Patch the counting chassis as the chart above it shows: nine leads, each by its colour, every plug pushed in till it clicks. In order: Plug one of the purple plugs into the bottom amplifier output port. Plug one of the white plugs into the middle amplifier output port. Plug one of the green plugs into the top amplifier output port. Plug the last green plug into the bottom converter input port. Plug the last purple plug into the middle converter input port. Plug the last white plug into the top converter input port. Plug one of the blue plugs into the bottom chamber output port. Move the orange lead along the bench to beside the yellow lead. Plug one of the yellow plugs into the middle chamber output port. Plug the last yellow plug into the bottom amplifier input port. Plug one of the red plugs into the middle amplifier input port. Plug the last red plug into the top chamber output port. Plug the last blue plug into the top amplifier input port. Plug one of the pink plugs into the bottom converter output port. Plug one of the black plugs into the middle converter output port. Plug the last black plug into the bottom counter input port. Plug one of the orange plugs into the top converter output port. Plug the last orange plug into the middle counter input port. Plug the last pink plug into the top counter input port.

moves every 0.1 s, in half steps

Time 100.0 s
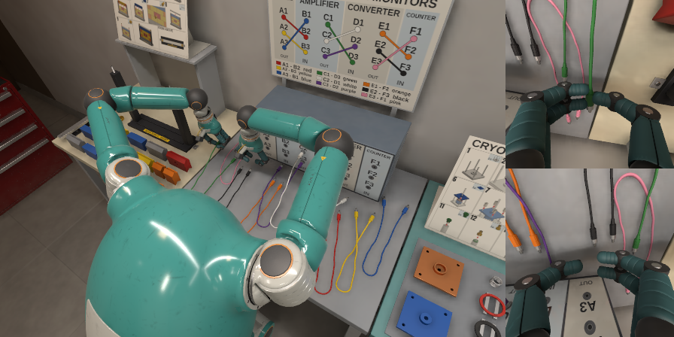C547 R481699444498599516417490554018t500482630i512517630m488518631e535630384 L445696466511599509411506545004t500512629i512491630m488490630e366627448

R454504532497502497500 L455448482501490504500
R437512540496504495500 L439472475501486507500
R427508549498504494500 L430484471502482506500
R428510548497502493500 L430494471502482506500
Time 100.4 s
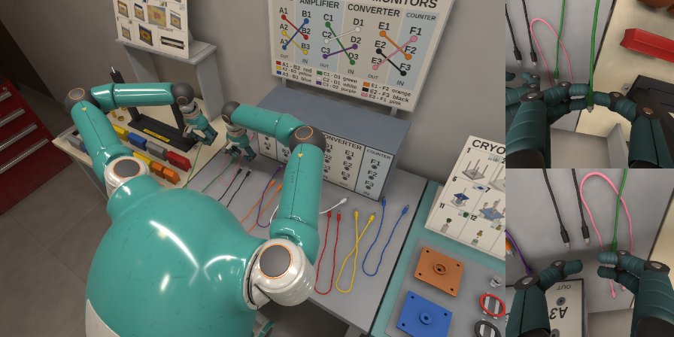C547 R469700453502599513418494556018t500482630i512517630m488518631e518633391 L433688461506599511407502536004t500512629i512491630m488490631e357622441

R445506537 L447498479501488504500
R463504525500502497500 L466498486500492503500
R484502513 L484498493
hold
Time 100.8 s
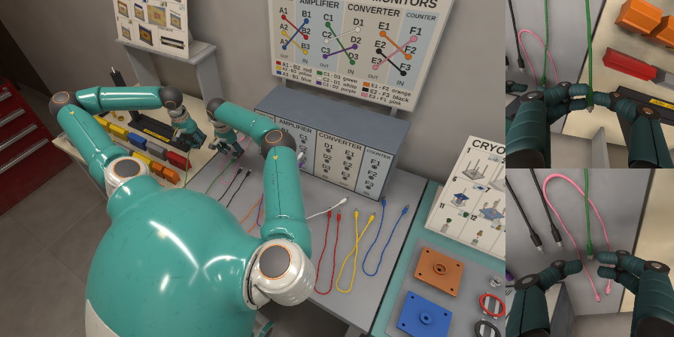C547 R460701458505599511418497557018t500482630i512517630m488518631e503636393 L425687457504599512404500529004t500512629i512491630m488490631e350620435

hold
hold
R498510501
R497520500500500497500
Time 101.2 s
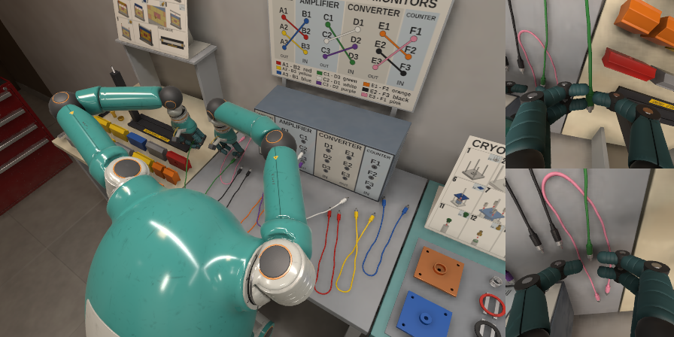C547 R460702459504599512418497557018t500482630i512517630m488518631e503636393 L425687457503599512404500530004t500512629i512491630m488490631e350620435

R497534500499500496500
R498540501499500496500
R497542500
R500536500499500498500
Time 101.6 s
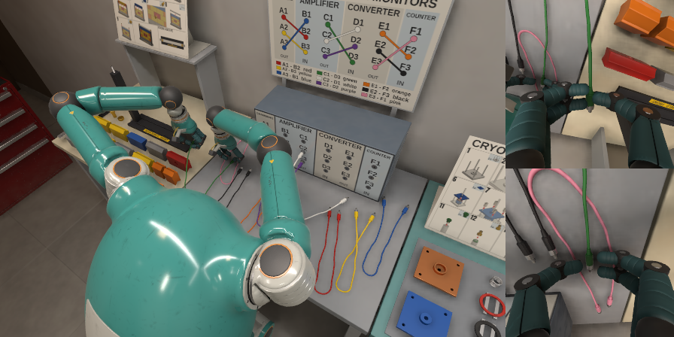C547 R460710459507599511418499557018t500482630i512517630m488518631e500641393 L425687457503599512404500530004t500512629i512491630m488490631e350620435

R500526500e490508500
R500516500
R500506500
hold
